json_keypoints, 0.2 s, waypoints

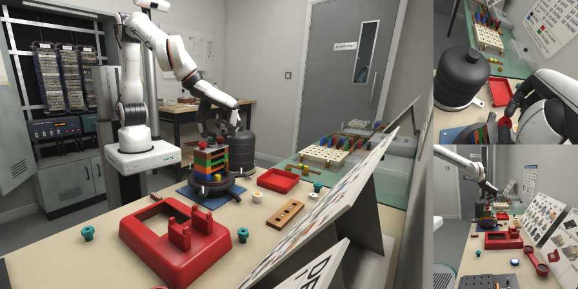R 590 90 169, 2 2 -100, 50 87 2, 8, tips 24 46 155, 25 87 157, 9 63 91, -14 60 82, -31 58 74. Base. Camera 1123 -361 361, -74 61 -29, 63 77 1
{"arm": {"points": [587.9, 87.5, 288.6, 582.8, 77.8, 168.3, 596.6, 101.8, 169.0], "thumb": [23.6, 46.1, 154.7], "index": [24.9, 87.1, 157.0], "middle": [9.4, 63.1, 91.4], "ring": [-14.0, 60.3, 81.6], "little": [-30.9, 58.3, 74.2]}, "base": [0.0, 0.0, 0.000]}

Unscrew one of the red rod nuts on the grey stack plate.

{"arm": {"points": [589.5, 85.7, 287.4, 587.9, 79.6, 167.2, 590.6, 99.4, 167.8], "thumb": [26.0, 62.0, 147.4], "index": [28.9, 68.3, 147.0], "middle": [9.4, 63.9, 90.6], "ring": [-14.1, 60.6, 81.2], "little": [-30.8, 59.0, 73.5]}}
